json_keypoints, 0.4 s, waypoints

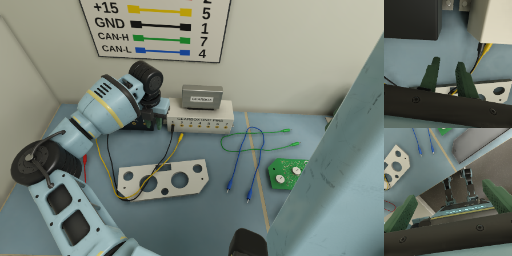R 364 29 439, 0 0 -100, 0 -100 0, 110. L 497 484 94, 1 0 -100, 18 -98 1, 28. Base. Camera 118 225 662, 58 18 -79, 36 -93 5
{"right": {"points": [363.7, 28.6, 558.8, 363.9, 93.6, 438.8, 363.9, -36.4, 438.9]}, "left": {"points": [496.1, 484.8, 214.1, 501.1, 460.9, 94.2, 492.8, 507.8, 94.0]}, "base": [0.0, 0.0, 0.000]}

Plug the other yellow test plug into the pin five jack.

{"right": {"points": [364.2, 28.4, 558.5, 364.3, 93.5, 438.5, 364.3, -36.5, 438.5]}, "left": {"points": [517.2, 400.4, 214.3, 520.3, 375.8, 94.5, 515.2, 423.2, 94.1]}, "base": [0.0, -0.1, 0.000]}
